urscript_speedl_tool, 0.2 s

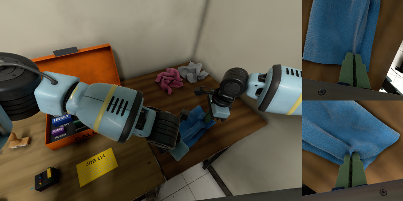R 236 482 319, -9 100 1, 14 0 99, 2. L 85 480 200, 27 94 21, 60 0 -80, 2. Base. Head -6 49. Camera 1306, 0 75 66, 100 0 0

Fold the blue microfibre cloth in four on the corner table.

speedl(in_tool([-0.004, 0.005, 0.011, 0.00, 0.00, 0.00]), a=5) # right
rq_move(248) # right
speedl(in_tool([-0.004, 0.000, 0.013, 0.00, 0.00, 0.00]), a=5) # left
rq_move(248) # left
set_base([0.000, 0.000, 0.00])
set_head([0.00, 0.00])
